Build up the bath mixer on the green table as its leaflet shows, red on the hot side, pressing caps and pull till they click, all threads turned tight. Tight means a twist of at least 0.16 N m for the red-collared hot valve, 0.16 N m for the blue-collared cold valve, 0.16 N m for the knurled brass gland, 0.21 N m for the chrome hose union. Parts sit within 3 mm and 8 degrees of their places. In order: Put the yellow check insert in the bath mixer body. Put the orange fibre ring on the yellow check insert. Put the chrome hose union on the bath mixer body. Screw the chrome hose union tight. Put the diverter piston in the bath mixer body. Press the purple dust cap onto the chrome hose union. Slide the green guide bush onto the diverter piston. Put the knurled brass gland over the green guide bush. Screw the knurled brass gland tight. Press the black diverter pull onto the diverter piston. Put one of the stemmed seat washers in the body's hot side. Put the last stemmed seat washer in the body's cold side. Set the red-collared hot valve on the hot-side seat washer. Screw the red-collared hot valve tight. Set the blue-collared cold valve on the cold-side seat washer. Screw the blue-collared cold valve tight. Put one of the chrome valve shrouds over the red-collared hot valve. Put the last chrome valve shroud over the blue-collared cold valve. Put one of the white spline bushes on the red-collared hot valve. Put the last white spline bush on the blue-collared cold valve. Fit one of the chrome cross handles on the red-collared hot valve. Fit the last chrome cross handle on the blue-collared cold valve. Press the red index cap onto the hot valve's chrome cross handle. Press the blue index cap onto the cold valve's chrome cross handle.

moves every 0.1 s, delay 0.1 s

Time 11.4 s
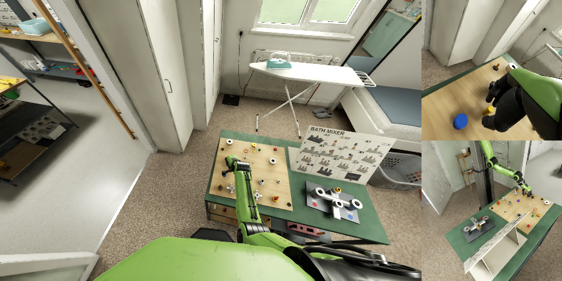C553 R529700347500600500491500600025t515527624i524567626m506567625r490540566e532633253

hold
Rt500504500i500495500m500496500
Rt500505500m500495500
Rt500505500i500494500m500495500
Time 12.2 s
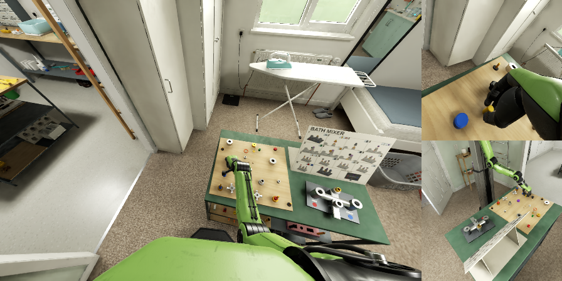C553 R530700347500600500491500600009t515534625i524558626m506558626r490540566e532633253

Rt500501500i500497500m500494500
Rt500502499i499497499m500499499
Rt500507498i499496498m500498498r500500499
Rt501510497r500500497
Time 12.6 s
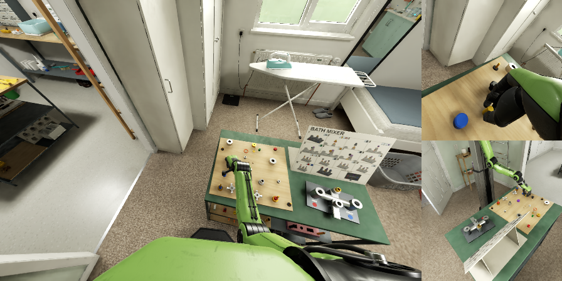C553 R530700347500600500491500600006t515534625i524555626m506555626r490540566e532633253

Rt501508498
Rr500500497
Rr500500497
hold
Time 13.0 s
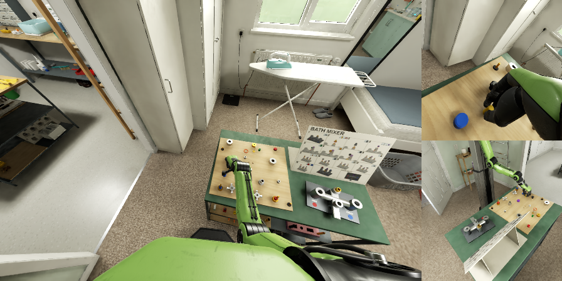C553 R529700347500600500491500600005t515536624i525555626m506556625r490540563e532633253

R500498500r500501498
R501485501i499496499r500501498
R505471502m500497499
R517464505500504500500
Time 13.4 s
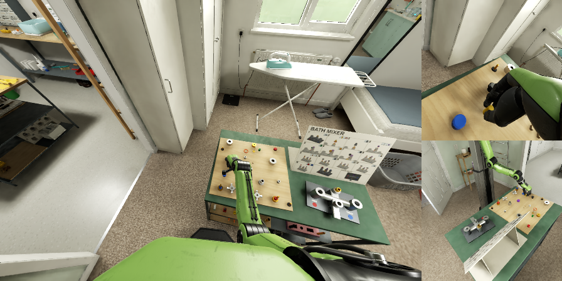C553 R530696347500600500491500600005t515536624i525555626m506556625r490541560e532633252

R531465509500508500500i498495498
R542471513500512500500t502507498r500501499
R547476515500513500500
R549480514499514500500
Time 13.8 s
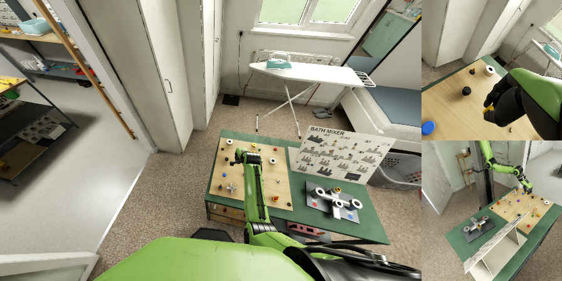C553 R543683351500600500503500600005t515536625i524555626m506556626r490542559e538633253

R548479514500515500500t501508498
R548479514500515500500m500497498
R548479514500515500500r500500499
R549480514500515500500
